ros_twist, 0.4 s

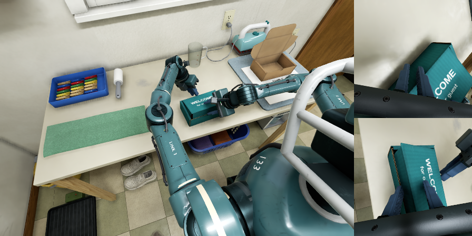R 452 -2 94, 48 35 -81, 86 2 52, 42. L 584 12 61, -20 -44 -87, -71 -54 44, 16. Base. Camera 74 274 705, 52 -16 -84, -33 -94 -2

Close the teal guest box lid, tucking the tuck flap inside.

right_twist: {linear: {x: 0.000, y: 0.001, z: -0.002}, angular: {x: -0.03, y: 0.98, z: -0.01}}
right_gripper: {position: 0.042}
left_twist: {linear: {x: 0.000, y: 0.000, z: 0.000}, angular: {x: 0.00, y: 0.00, z: 0.00}}
left_gripper: {position: 0.016}
cmd_vel: {linear: {x: 0.000, y: 0.000}, angular: {z: 0.000}}
